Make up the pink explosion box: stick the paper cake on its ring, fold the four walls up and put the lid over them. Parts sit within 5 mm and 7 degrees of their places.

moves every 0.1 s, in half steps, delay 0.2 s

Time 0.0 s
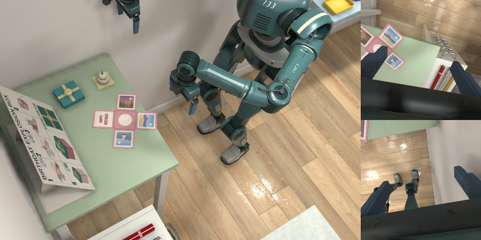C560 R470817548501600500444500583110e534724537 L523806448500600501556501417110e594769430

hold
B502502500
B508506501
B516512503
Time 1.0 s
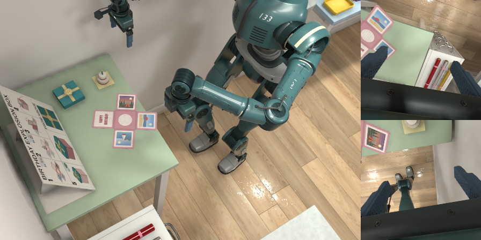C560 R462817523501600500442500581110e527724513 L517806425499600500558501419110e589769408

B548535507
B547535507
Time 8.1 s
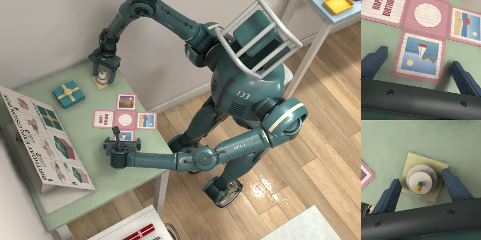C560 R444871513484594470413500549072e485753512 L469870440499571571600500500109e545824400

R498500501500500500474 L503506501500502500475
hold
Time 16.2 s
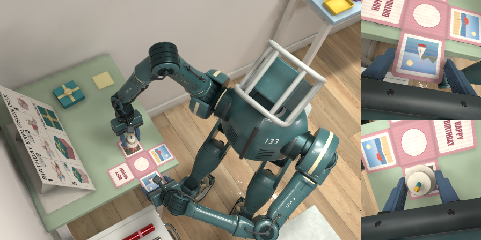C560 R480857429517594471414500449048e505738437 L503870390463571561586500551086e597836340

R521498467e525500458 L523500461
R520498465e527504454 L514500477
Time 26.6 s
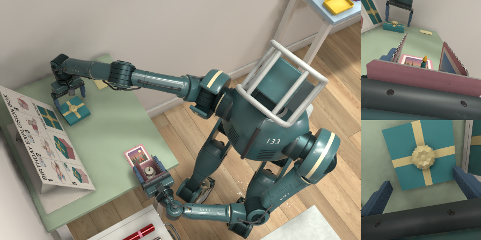C560 R414868480506599485423495436098e469781455 L491860411448500585585501552078e595858365

hold
hold
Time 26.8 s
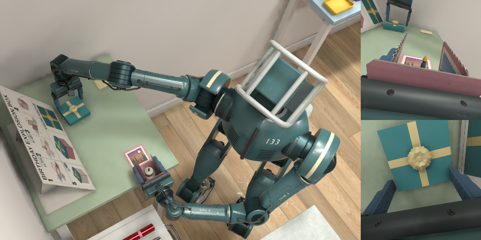C560 R414868480505599485423494436094e469781455 L491860410448500585585501552078e595858365

R516498502505500485516
R517468494
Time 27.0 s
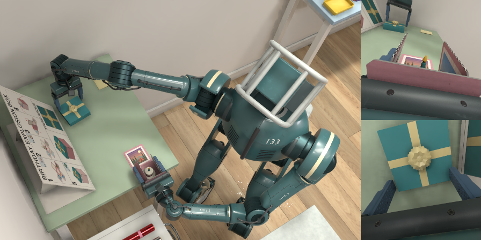C560 R414868480505599484423494437094e469781455 L491860410448500585585500552078e595858365

R515462469
R517474453
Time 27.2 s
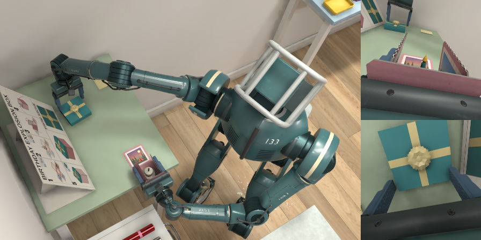C560 R415866479509598485423497437102e470779453 L490860411448500585585500552078e595858365

R512492466
hold
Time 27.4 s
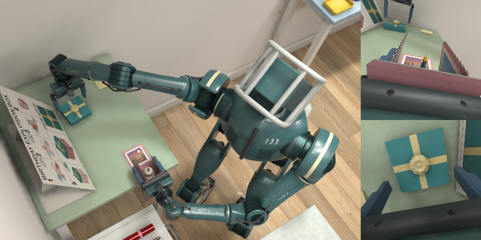C560 R417862473510599486423499436110e471776449 L491860410448500585585500552078e595858365

R500500500
hold
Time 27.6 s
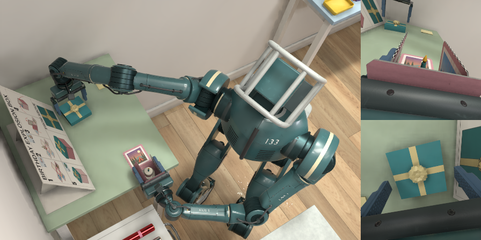C560 R418862473511598487423500437110e472776448 L491860410448500585585500552078e595858365

R502504499
R509520496
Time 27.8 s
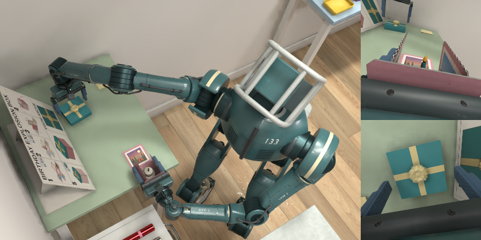C560 R417862473511598487423500436110e471776448 L491860411448500585585500552078e595858365

R515536493
R510542493
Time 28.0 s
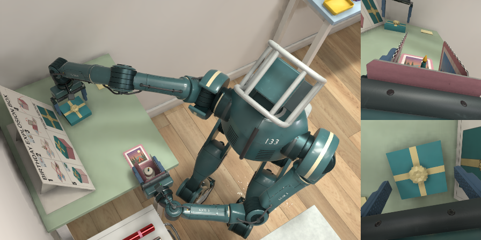C560 R418864473511598487423500436110e471776447 L491860411448500585585500552078e595858365

R503540498
R501526502
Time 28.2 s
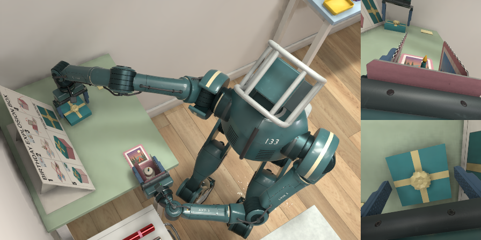C560 R420869472511598486423500436110e471778447 L491860411448500585585500552078e595858365

R500510500
hold
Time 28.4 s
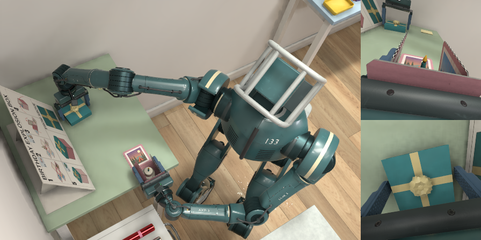C560 R420872472511598487423500436110e470780447 L491860411448500585585500552078e595858365

R500500500500502500484
hold
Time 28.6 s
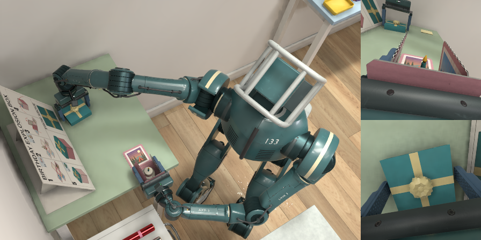C560 R420872472511598487423500436110e470780447 L491860411448500585585500552078e595858365

R500500500500500500500
hold
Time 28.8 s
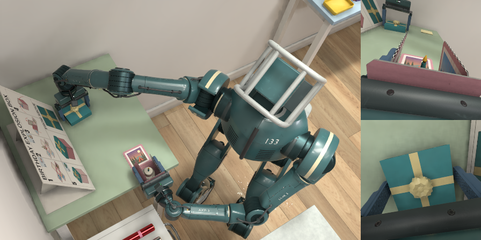C560 R420872472511598486422500437097e470780447 L491860411448500585585500552078e595858365

hold
hold
